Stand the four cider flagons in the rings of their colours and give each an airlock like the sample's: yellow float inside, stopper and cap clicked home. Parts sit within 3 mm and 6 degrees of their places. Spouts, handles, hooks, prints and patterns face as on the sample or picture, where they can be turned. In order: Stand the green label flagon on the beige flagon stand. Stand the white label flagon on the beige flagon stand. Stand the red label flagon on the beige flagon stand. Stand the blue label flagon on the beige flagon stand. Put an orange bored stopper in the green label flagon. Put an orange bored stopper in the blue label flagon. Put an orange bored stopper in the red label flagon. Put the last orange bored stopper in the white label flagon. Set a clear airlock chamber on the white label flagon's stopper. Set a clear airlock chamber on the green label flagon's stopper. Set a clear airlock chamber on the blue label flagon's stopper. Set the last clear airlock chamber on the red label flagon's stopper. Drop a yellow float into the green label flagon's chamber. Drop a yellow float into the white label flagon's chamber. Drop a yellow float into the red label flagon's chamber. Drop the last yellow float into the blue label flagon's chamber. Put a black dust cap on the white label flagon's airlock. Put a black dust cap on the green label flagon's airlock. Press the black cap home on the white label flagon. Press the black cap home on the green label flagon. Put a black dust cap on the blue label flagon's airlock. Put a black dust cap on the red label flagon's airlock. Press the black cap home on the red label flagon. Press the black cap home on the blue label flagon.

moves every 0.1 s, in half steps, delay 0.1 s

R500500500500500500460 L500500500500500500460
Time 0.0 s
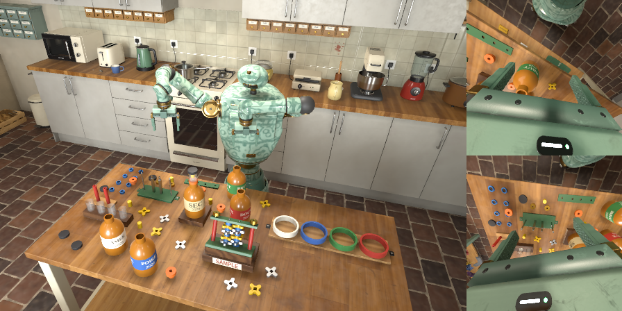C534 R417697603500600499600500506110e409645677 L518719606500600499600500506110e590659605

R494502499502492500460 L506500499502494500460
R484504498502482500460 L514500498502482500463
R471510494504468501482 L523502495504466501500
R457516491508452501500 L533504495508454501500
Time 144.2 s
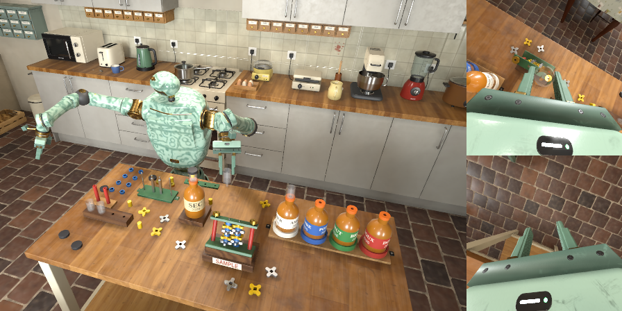C534 R242739601464592488470500596048e285684676 L499685497503577436400500496036e524682588

B501552528
B501553528
B501550526
B501542523
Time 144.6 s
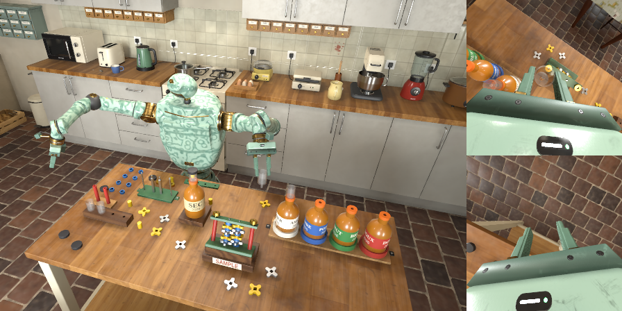C534 R272738580464592486463500593048e307684659 L537686497507577436401499488036e552682591

B501532518
B501518510
B501508504
B503513507
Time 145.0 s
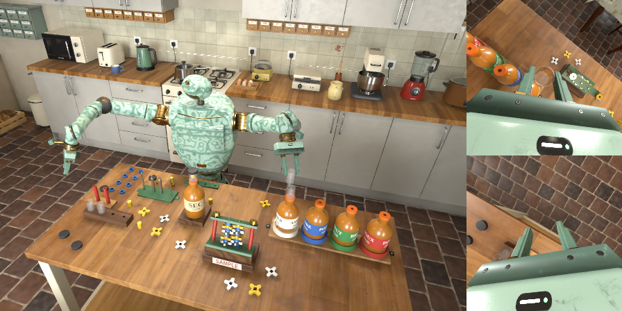C534 R292738568465592484458500591048e323684648 L561686499510577437401499483036e571682594

B505527515
R510492498500500502500 B507541523
B509550528
B510554529
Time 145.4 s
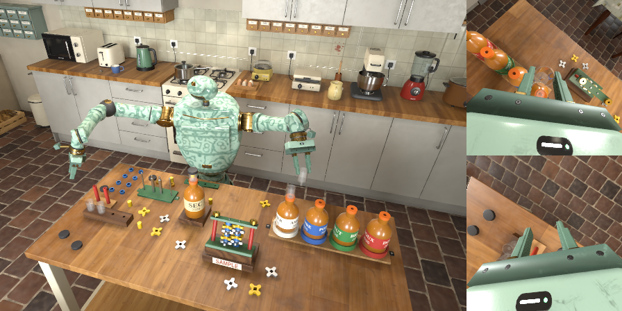C534 R307739558466592482454500589048e335684639 L578686501514577437402500478036e585682595

B509551528
B508546525
B507535519
B504522512
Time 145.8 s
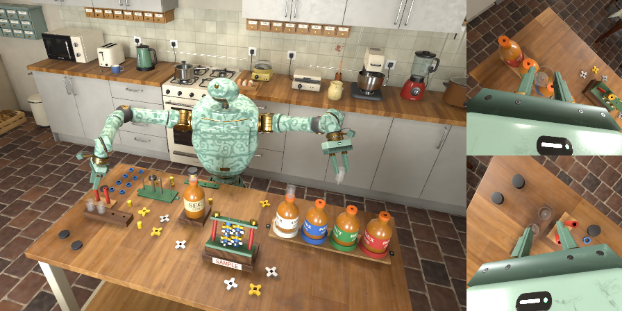C534 R337739540467592480447500585048e361684622 L612686504518577439404499471036e614682600

hold
R493502503
hold
hold
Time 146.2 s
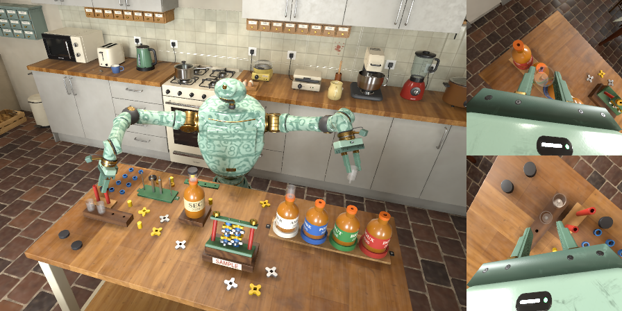C534 R349738534467592479445500583048e368684618 L625686507520577439405499468036e621682601

hold
hold
hold
hold
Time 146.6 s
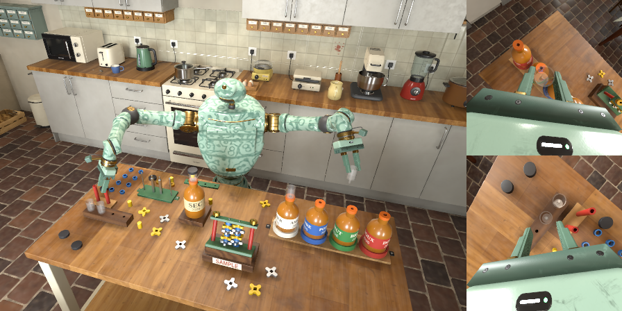C534 R349738534468592479445500583048e368684618 L625686506520577439405499468036e621682601

hold
hold
R500518502500494500500 L498518502500498500500
R498538502500490500500 L496538499500494500500
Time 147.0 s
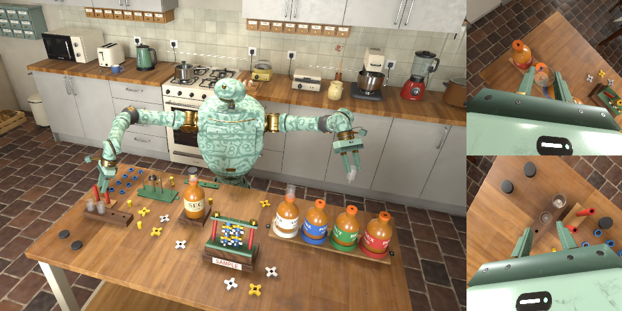C534 R349738534468592479445500583048e368684618 L625686506520577439405499468036e621682601

R498546500500490500500 L496560497500492500500
R500540500500490500500 L494574497500492500500
R500522502 L496564497500492500500
R500506502 L496544499500494500500
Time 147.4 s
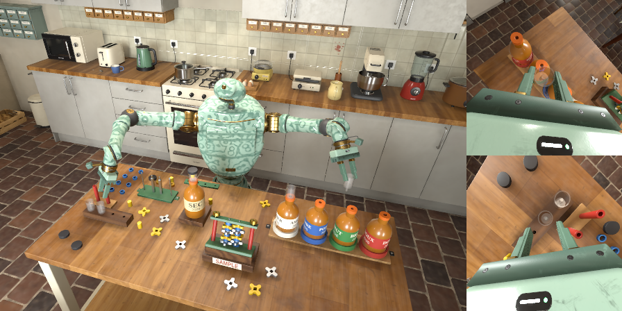C534 R348747534469592477439500579048e367688619 L624698506523577440407500463036e624689602

L498522502
hold
hold
R500498500
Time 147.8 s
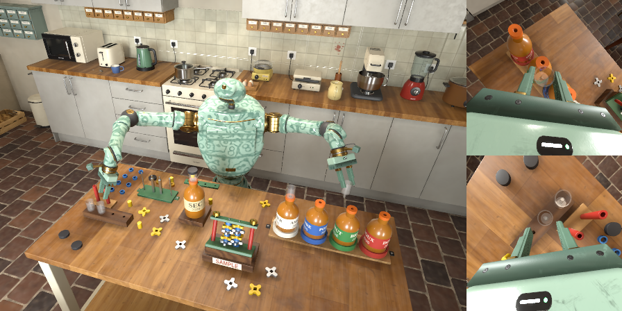C534 R348748534469592476438500579048e366688619 L623705505525577441408500461036e625691603

hold
R500498500500498500500
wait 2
R490510497 L506500485
R479520489 L515500466
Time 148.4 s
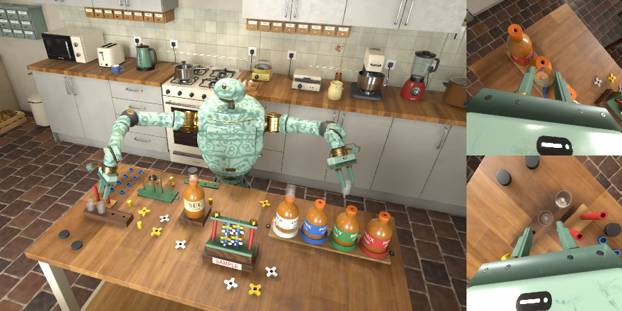C534 R348748534469592476438500578048e367688619 L623705505525577441408500461036e625691603

R474530484498502500500 L520502450
R474536484 L522504447498498500500
R483538491 L518512462
R492534497 L511520479
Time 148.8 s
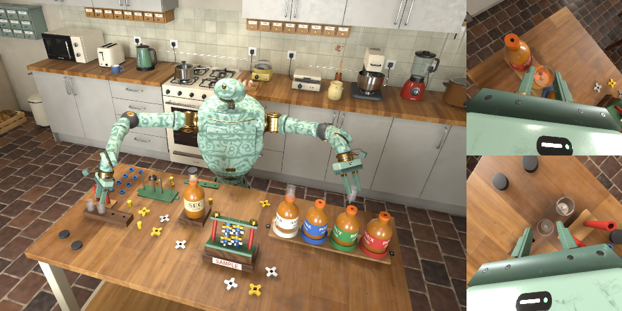C534 R343755531469592476438500579048e368689615 L627705495525577441408499460036e619690595

R498528502 L507522493
R502524502 L502520500
R502514502 L500512502
hold
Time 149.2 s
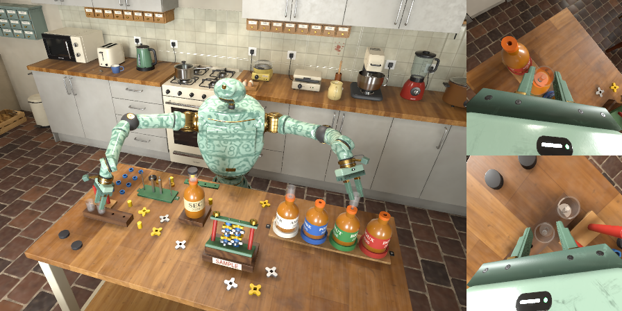C534 R342761530469592476438500579048e368690613 L629710493525576441408499460036e618693594

R500500500
hold
R500498500
hold
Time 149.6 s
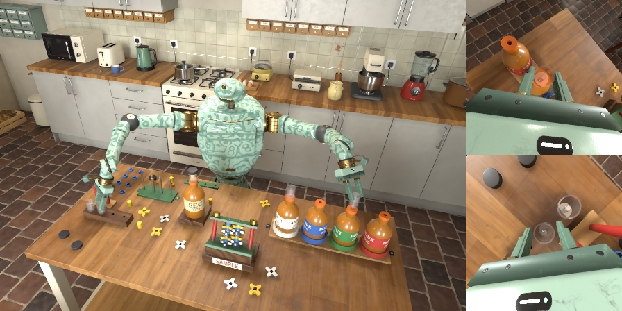C534 R342763530469592475438500579048e368690613 L629710493526576440408499460036e618693594

L500506500
L500518500
L500532500
L500544498
L501548496
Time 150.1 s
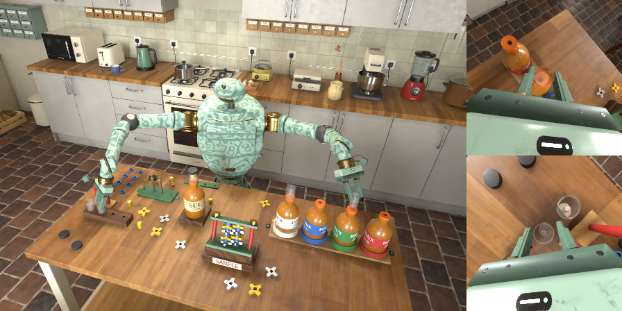C534 R342762531469592475438501579048e368690613 L629711493526575439408500460036e619694594

L501544496
L503538496
L503530496
hold
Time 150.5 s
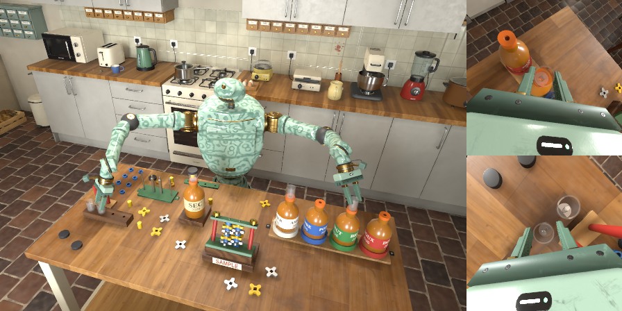C534 R342762531469592475438501579048e368690612 L629716493526575439408499460036e620696595

hold
L501522496
L500516498
L500508498
R502498498500500500460 L500502500502500502518
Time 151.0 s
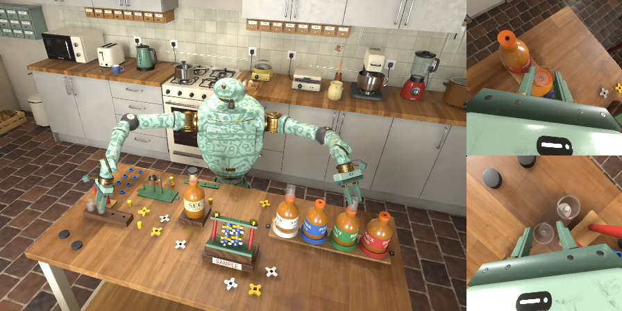C534 R342763531469592475438500579048e368691612 L629716493526575440408500460036e620696595

R500498500500500500460 L500500500502500500500
R500498502500500500460
R500500502500500500490
R500498502500500500490 L498496502
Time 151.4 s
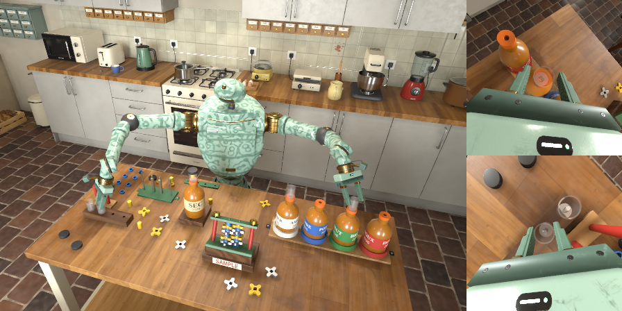C534 R342762530469592475438500579036e368691613 L629716492526576441408500460054e619696594

R500484500500500500490 L500482502
R500470500 L500464502
R500462502 L500448502
R500458502 L498442500500500500494
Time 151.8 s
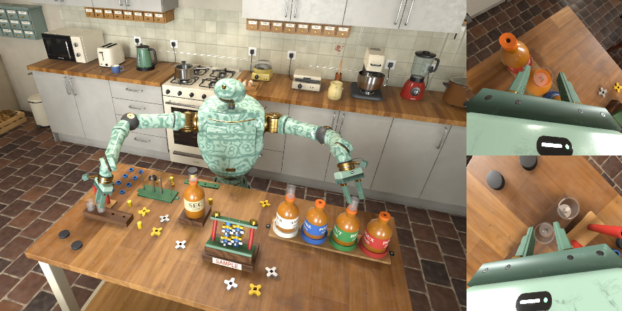C534 R342759530469592475438500579036e368690613 L629712493526576441408500460054e619694594

R502452502 L482452501502504500500
R506444501500498500500 L461466502504508503500
R521448505500492500500 L447482504506510503500
R543452509500488500500 L433494504508512503500
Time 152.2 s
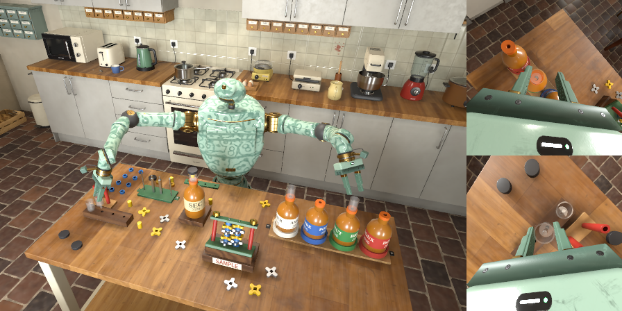C534 R343749530470592475438501578036e368687615 L625702493523577441407500463048e615688592

R561460513500484500500e490504523 L416500506510514503500
R577462516500478500500 L400502507512518504500
R586462517500476500500 L394502508512520502500
R594460518502474500500 L392502508512520502500
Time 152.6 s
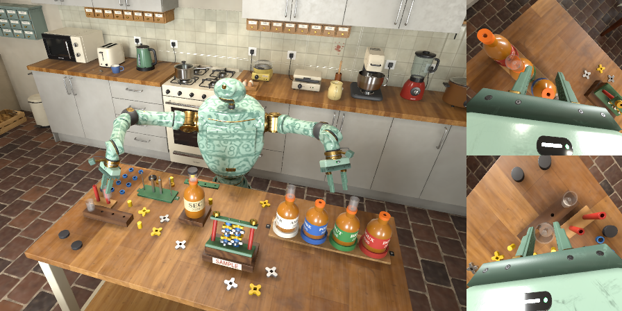C534 R355739533473592471428501570036e366687621 L606701494515582445404500474048e612686589

R596460519502472498500 L396502507512520504500
R600460519500472498500 L392502506512520504500
R598460521500472498500 L396500508512520502500
R596460521502472498500e506478499 L396500508512520500500
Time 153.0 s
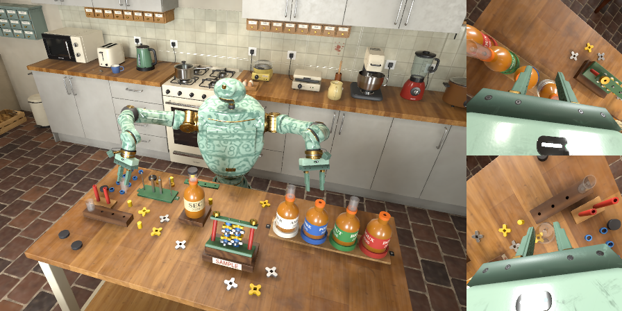C534 R377730536479592466415500553036e366684624 L582702495506587451401500489048e604683584

R598460521502472498500e511472492 L402500507512518500500
R600458519502472500500e516462488 L408502508512518502500
R598458521500472500500 L430500506508514501500
R600458521500472498500 L453498505504508501500
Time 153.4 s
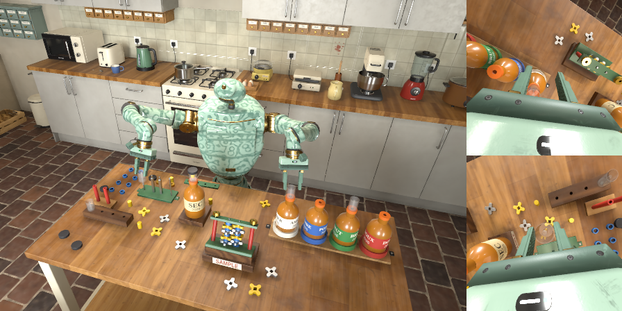C534 R398721540486592463406500534036e368678623 L560702496499591459400500503048e593680578

R600458521500472498500 L477500503502504500500
R600460519502472498500 L496500501
R594462518502472498500
R586464517500476498500e529464482
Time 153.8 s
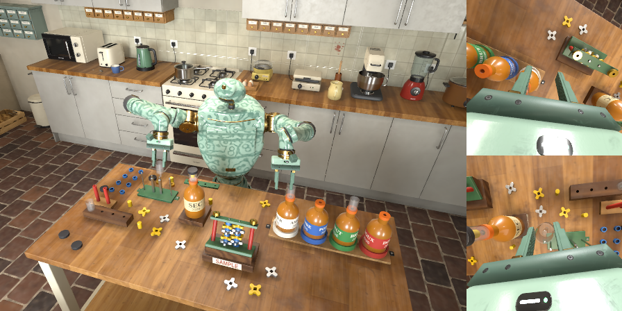C534 R420711545495592461401500514036e374667620 L554702497497592461400500507048e589680577

R567472514500482498500
R543482509500486500500
R521492505
R508498503500498498500
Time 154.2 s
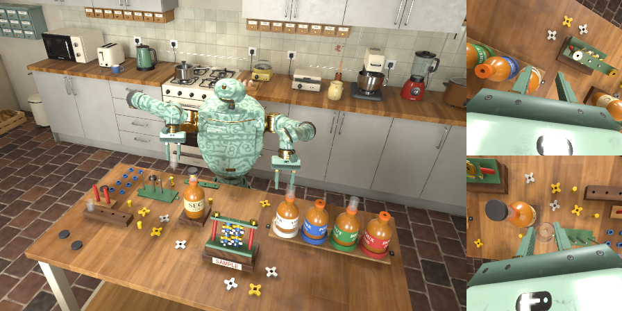C534 R433705548500592460400500500036e380660617 L554702497497592461400500507048e589680577

hold
hold
B500498496
B499493485
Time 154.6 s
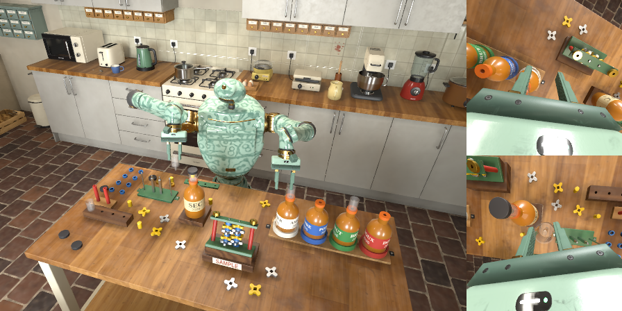C534 R435705548502592461400501498036e380660617 L554702497497592461400500507048e589680577

B499485471
B498477456
R494500501 B497472444
B496468436
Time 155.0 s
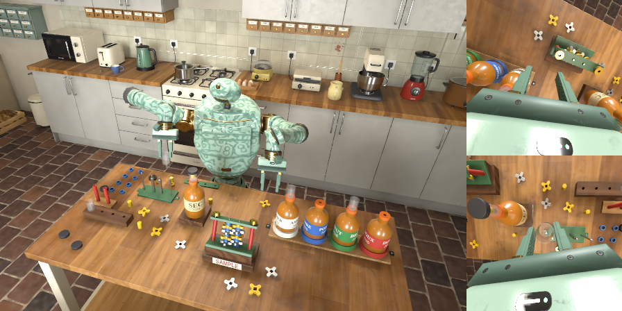C534 R420705554498592461400500506036e370660628 L534702493494592461401500516048e575680570

B496465432
B496466433
B496467435
B497471441
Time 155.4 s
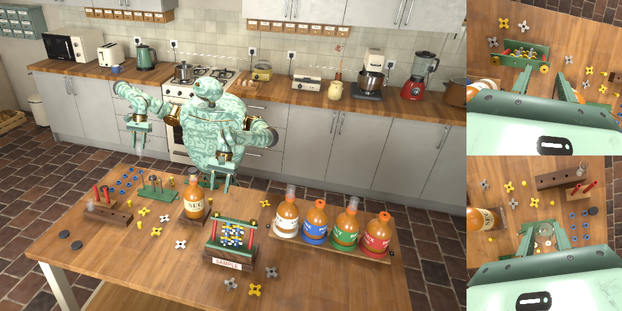C534 R382705575491592462404501526036e349660657 L482702492486592463406500535048e538680559

B498476452
B498483466
B499490480
B500495491
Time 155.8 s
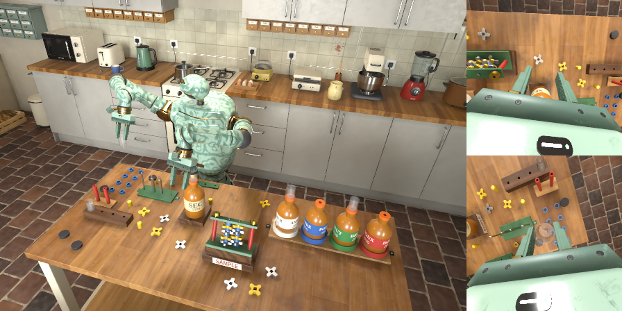C534 R360705593485592463408501540036e338660681 L447702497482592465412500548048e510680555

B503494487
B505487473
B508480457
B509474446
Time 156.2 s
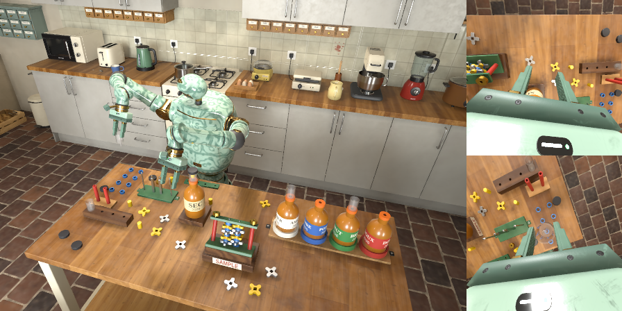C534 R354704599483592464410500544036e335660688 L436702499479592466415500552048e500680554

B510470437
B511468432
B512468431
L500498502 B511468433
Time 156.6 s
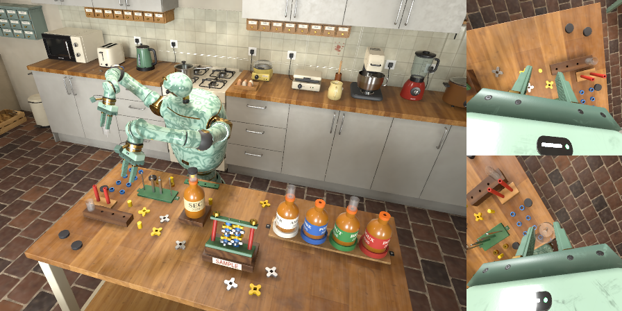C534 R329705622477592468419501559036e326660715 L392702509474592471425500566048e463680552

B510471440
B508476450
B506483463
B504490477
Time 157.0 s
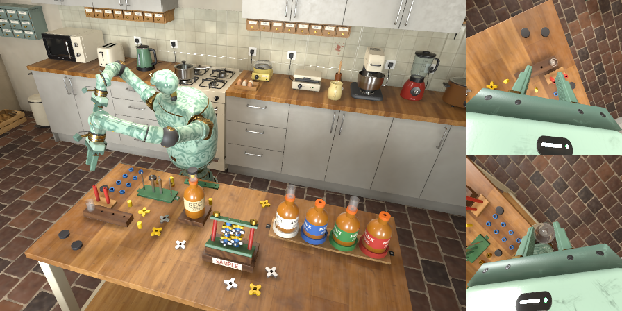C534 R304705655471592473433501575036e322660742 L342702532469592476441500581048e426680557

hold
hold
hold
hold
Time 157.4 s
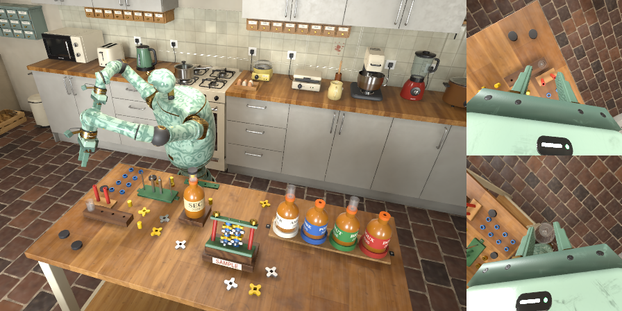C534 R301705661470592474437501577036e322660748 L334702536467592478444500583048e419680558

hold
hold
hold
L502514500
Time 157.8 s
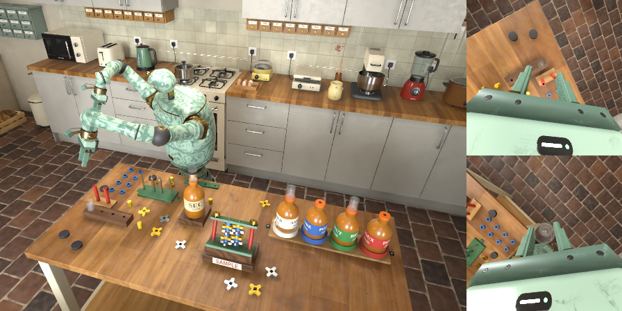C534 R301705661470592474437501577036e322660748 L334702537467592478444500583048e419680558

L502532502
L502554502
L502574502
L501586504
